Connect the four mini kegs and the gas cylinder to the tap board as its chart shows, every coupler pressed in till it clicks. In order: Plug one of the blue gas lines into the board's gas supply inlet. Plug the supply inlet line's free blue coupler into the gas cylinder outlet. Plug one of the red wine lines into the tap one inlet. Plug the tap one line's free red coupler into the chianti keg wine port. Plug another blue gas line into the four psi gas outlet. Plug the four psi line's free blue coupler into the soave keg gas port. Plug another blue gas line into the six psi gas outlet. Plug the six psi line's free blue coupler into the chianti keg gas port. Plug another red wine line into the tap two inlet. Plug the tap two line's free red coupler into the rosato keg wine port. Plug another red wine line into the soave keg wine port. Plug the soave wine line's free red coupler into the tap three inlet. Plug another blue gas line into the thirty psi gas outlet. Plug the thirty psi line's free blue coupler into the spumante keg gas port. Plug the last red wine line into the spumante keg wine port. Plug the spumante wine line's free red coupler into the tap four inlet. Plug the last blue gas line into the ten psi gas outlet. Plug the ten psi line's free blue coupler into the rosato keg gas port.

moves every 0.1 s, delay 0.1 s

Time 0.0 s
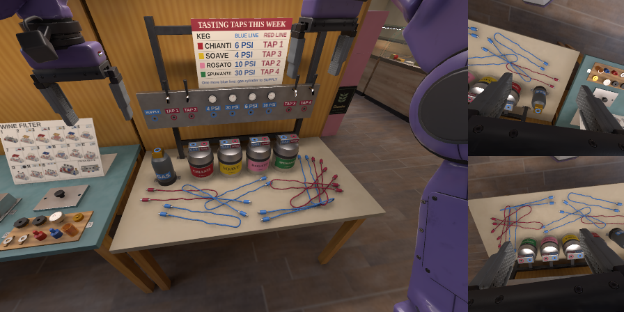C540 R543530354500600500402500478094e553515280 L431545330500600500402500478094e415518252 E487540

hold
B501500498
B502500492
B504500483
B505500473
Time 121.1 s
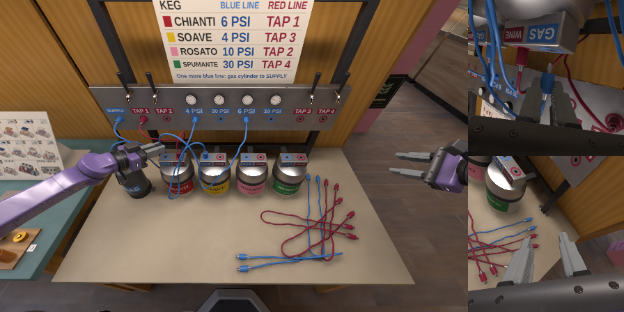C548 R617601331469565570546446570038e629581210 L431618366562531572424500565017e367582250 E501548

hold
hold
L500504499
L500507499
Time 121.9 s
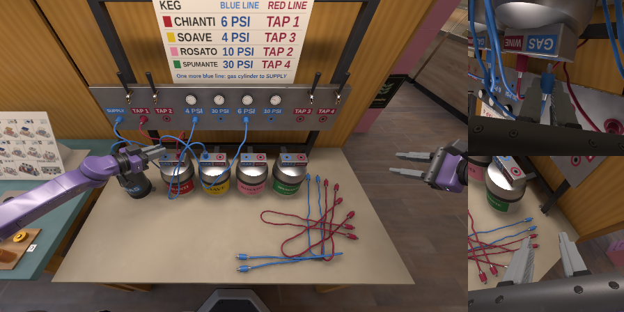C548 R617601331469565570546446571038e629581210 L431621366562531572424500565017e367583250 E501548

L500505499
L500505499
L500504500
hold
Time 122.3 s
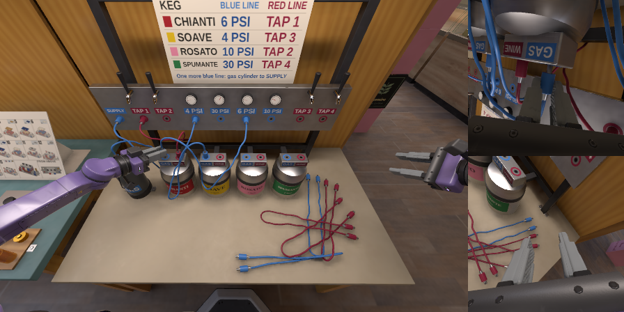C548 R617601331469564570546446570038e629581210 L431623366562531572424500565017e367584251 E501548

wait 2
L500504500499500500500
L500507500
L499509500498500500500
L499510500
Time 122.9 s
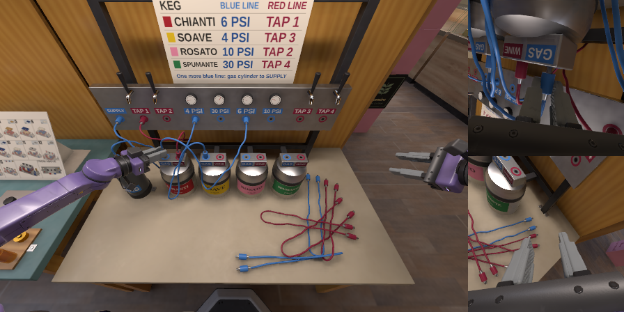C548 R617601331469564570546446570038e629581210 L431624366562531572424500565017e367585251 E501548

L499511499497500501500
L499513499
L499514499
L499516499496500501500
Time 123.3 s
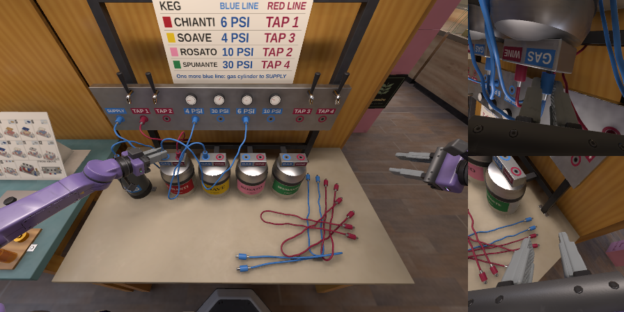C548 R617601331469564570546446570038e629581210 L431626366561532572424500565017e367586252 E501548

hold
L499512499
L499507499498500501500
L499502500500500500500
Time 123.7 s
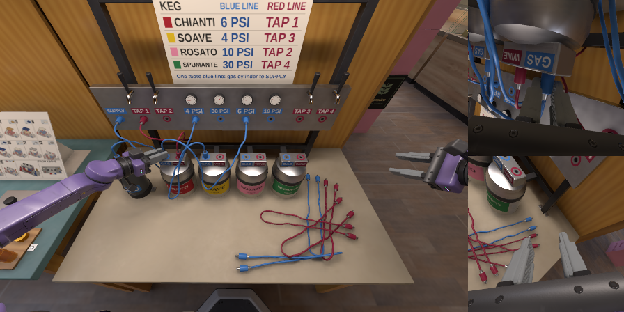C548 R617601331469564570546446570038e629581211 L431626366561532572424501564017e367586252 E501548

L499501500
hold
hold
L500501500500500500521
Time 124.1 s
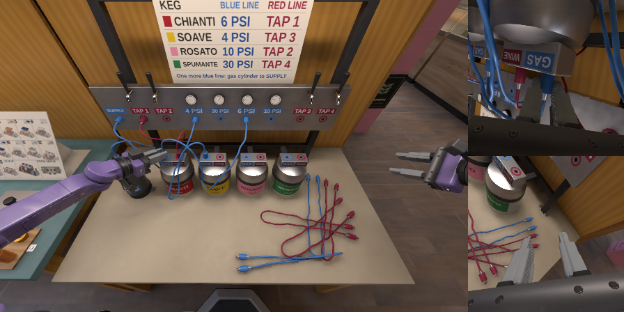C548 R617601331469564570546446570038e629581210 L431626366561531572424501565017e367585251 E501548

hold
L500500500
hold
L499499498
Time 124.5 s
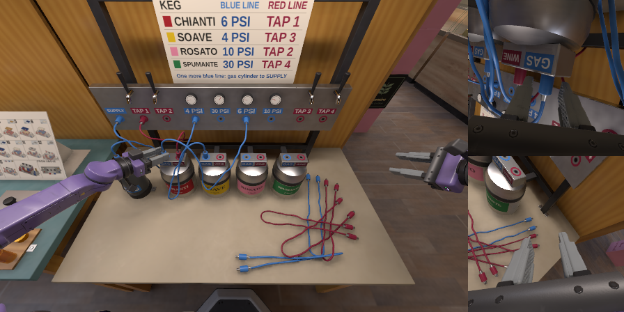C548 R617601331469565570546446571038e629581210 L431626365561531572424501565038e367585251 E501548

R500498499499502501500 L497499493499501501500
R499498498497504501500 L494498486498502501500
R500503497494511502500 L495499477494505503500
R502510497490517504500 L497501468489509505500
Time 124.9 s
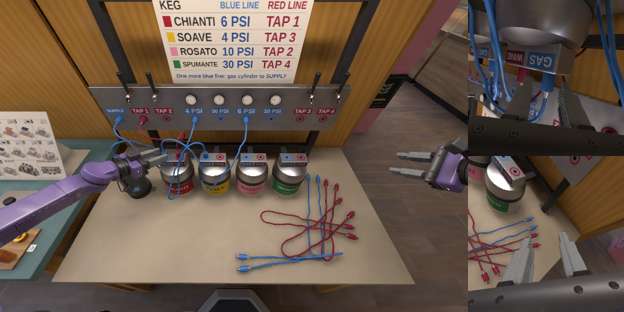C548 R617601330472567569550449570038e629581210 L430626361563534570425501566038e366582248 E501548

R504518496487525506500 L500504459483514509500
R504524495486529507500 L500506451479518512500
R503528494486533507500 L498505447476520514500
R502529494487534506500 L494502445474520515500
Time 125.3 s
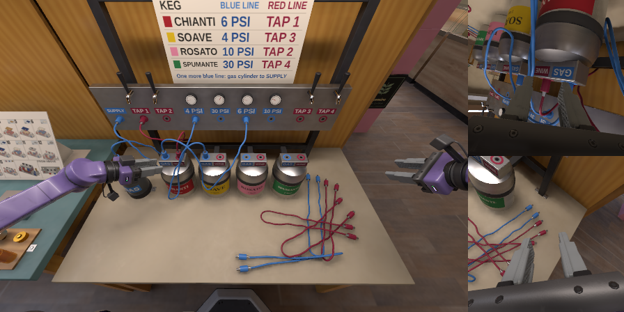C548 R618607329486575565572463559038e629579210 L430627347568553551437508577038e365578243 E501548

R500529493489535506500 L489498445474520516500
R498530493491536506500 L484494447475519517500
R496530493492537506500 L479488450477519517500
R496530493494537506500 L473483453479518518500
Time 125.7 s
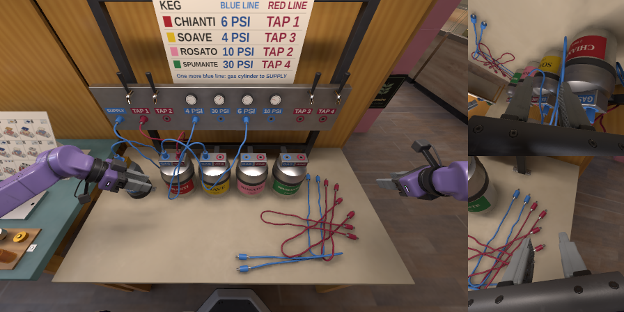C548 R618619326509584554595476520038e631577214 L425625326561578511455523586038e365575240 E501548

R494530493495537505500 L464476460483516519500
R493531493497537505500 L455471468488514520500
R491531493499538504500 L446468485498511520500
R490531493500538503500 L441468502507508520500
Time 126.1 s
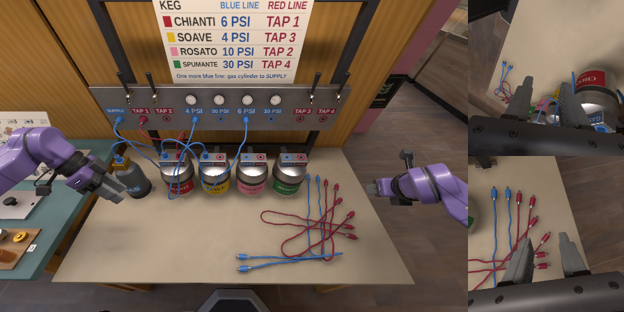C548 R616629324524587543597482482038e632577220 L412617314544589490463528589038e364573239 E501548

R488531493501538502500 L441472520517504518500
R487530493502537501500 L445477531523502516500
R487531493504537500500 L453482536525500512500e501494488
R486531493505537499500 L461485534523499510500e501493489
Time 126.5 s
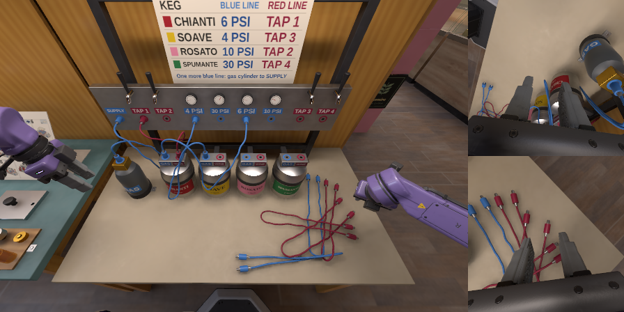C548 R612640321540587530578485439038e633576233 L392608321524597508464501593038e364572236 E501548

R485531493506537498500 L470490527518499507500
R485531492507537497500e489508547 L478493520514499505500
R485531492508537495500e487511546 L488496512
R486530492508536494500e485514543
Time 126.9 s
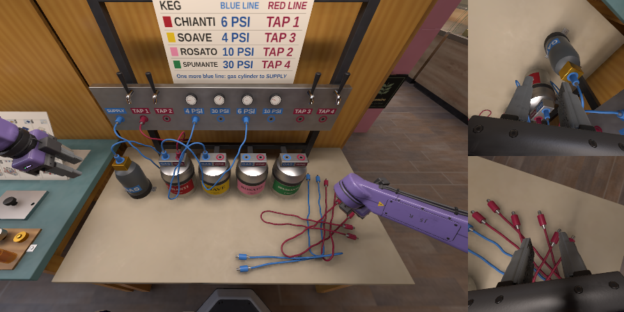C548 R606653318554583513536491407038e629578253 L381604330516594530464478591038e364570233 E501548

R488527492508532494500e484515537 L499500501502500501500
R491523493507527494500
R495518494506521495500 L500500500
R498514494504515496500
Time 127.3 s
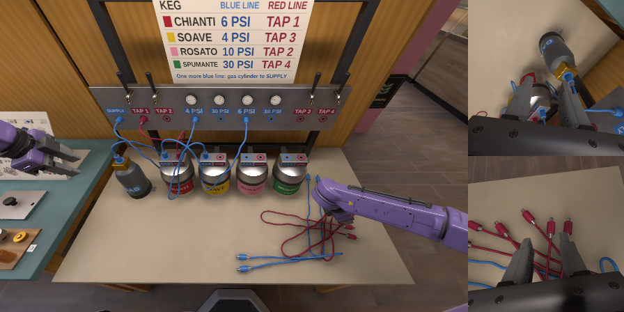C548 R602662316563578499500498400038e624583265 L381604331515594531464476590038e364570232 E501548

R500509496502508497500
R500504499
R500501500500501500500
hold
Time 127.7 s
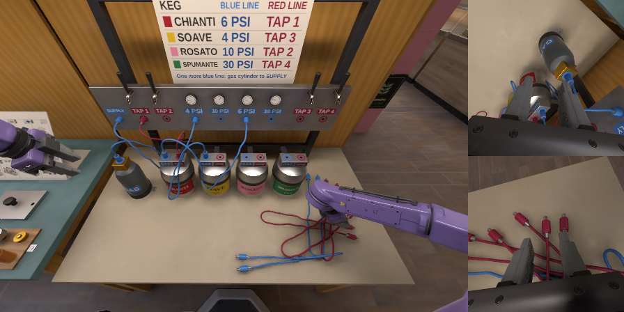C548 R602665315565576496493500400038e623585267 L381604331515594531464476590038e364570232 E501548

hold
R506504500500500500496
R512509500
R520517499500502500500
